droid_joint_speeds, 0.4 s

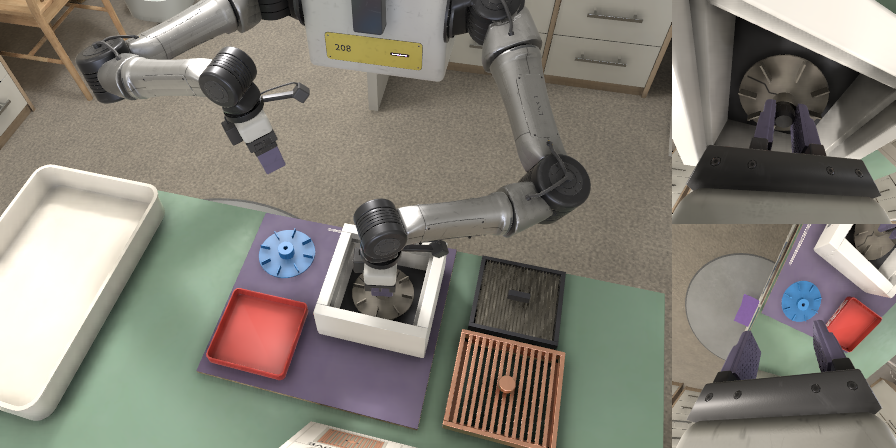R joints 88 40 -70 121 -81 94 -49, 423 -112 229, 2 22 -98, 76 64 16, 66. L joints 68 29 -67 94 -108 103 160, 550 134 71, 0 0 -100, 98 19 0, 22. Torso joints 301. Base. Camera 1107 296 1062, -54 -23 -81, -29 95 -8

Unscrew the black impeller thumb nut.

[0.00, 0.00, 0.00, 0.00, 0.00, 0.00, 0.00, 0.30, 0.00, 0.00, 0.01, 0.00, 0.00, 0.00, 0.06, 0.65, 0.000, 0.000, 0.000, 0.000]
